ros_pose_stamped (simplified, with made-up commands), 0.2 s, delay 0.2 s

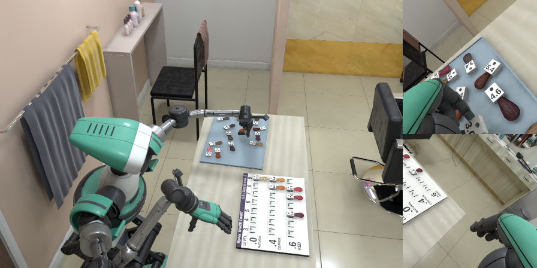R 501 -206 1171, 1 1 -100, 92 38 1, 96, tips 15 -12 123, 21 106 124, 4 106 125, -13 107 122, -28 104 102. L 468 687 891, 0 0 -100, 9 -100 0, 11, tips 16 -28 124, 15 -64 125, 7 -44 69, -9 -40 61, -21 -40 55. Base. Camera 735 -1010 2191, -24 76 -61, 96 28 -2
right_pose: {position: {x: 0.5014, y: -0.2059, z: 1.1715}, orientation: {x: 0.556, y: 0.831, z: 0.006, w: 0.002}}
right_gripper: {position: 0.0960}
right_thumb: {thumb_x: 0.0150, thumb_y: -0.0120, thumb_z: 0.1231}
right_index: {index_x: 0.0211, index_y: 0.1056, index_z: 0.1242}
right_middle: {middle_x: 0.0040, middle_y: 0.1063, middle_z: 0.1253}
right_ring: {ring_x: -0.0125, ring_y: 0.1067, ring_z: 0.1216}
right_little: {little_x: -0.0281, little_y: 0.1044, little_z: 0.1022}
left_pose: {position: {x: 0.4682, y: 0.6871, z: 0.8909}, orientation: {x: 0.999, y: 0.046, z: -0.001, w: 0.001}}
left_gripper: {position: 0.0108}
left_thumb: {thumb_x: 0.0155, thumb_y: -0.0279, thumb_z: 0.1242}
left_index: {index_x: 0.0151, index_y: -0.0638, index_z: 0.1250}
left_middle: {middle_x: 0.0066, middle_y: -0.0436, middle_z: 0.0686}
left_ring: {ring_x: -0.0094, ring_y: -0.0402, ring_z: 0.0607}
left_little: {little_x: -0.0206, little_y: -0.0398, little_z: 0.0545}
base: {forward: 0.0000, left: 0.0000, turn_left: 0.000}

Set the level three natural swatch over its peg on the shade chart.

right_pose: {position: {x: 0.5015, y: -0.2057, z: 1.1714}, orientation: {x: 0.556, y: 0.831, z: 0.006, w: 0.002}}
right_thumb: {thumb_x: 0.0149, thumb_y: -0.0120, thumb_z: 0.1231}
left_pose: {position: {x: 0.4714, y: 0.6756, z: 0.8973}, orientation: {x: 1.000, y: 0.011, z: -0.002, w: 0.001}}
left_gripper: {position: 0.0000}
left_thumb: {thumb_x: 0.0165, thumb_y: -0.0409, thumb_z: 0.1212}
left_index: {index_x: 0.0172, index_y: -0.0528, index_z: 0.1222}
left_middle: {middle_x: 0.0067, middle_y: -0.0437, middle_z: 0.0637}
left_ring: {ring_x: -0.0104, ring_y: -0.0411, ring_z: 0.0572}
left_little: {little_x: -0.0210, little_y: -0.0407, little_z: 0.0512}
base: {forward: 0.0000, left: 0.0001, turn_left: 0.000}
